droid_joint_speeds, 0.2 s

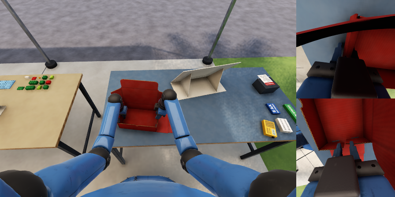R joints -13 16 87 11 -99 -69, 528 -65 862, 3 20 -98, 99 -10 1, 26. L joints -4 17 76 0 -89 -3, 552 183 800, 7 -1 -100, -11 -99 0, 26. Torso joints 717. Base. Head 0 54. Camera 102 0 1634, 59 0 -81, 0 -100 0

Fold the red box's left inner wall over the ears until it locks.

[0.00, 0.00, 0.00, 0.00, 0.00, 0.00, 0.70, 0.01, -0.01, 0.07, 0.00, -0.06, -0.01, 0.30, 0.000, 0.000, 0.000, 0.00, 0.00, 0.00]
